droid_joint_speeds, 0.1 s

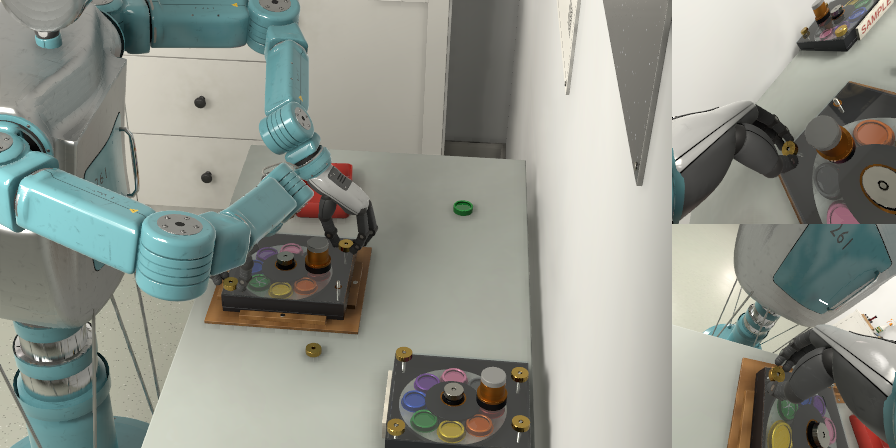R joints 95 29 -102 104 121 -71 -86, 349 -71 61, 0 -1 -100, -87 48 -1, 27, tips 15 26 124, 23 68 125, 6 68 125. L joints 94 26 -102 107 44 -70 83, 521 53 58, -1 0 -100, -99 17 1, 16, tips 14 -31 123, 23 -63 125, 6 -62 124. Torso joints 269. Base. Camera 690 -1465 1150, -10 82 -57, 99 12 -1

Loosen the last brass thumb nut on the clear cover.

[0.31, 0.58, -0.44, 0.79, -0.60, 1.43, 1.94, 0.71, 0.000, 0.000, 0.000, 0.001, 0.012, 0.003, 0.000, 0.000, 0.000, -0.07, -0.64, 0.12, -0.57, 0.37, -1.26, 1.62, 0.98, 0.000, 0.000, 0.000, 0.000, 0.000, 0.000, 0.000, 0.000, 0.000, -0.003, 0.000, 0.000, 0.00]
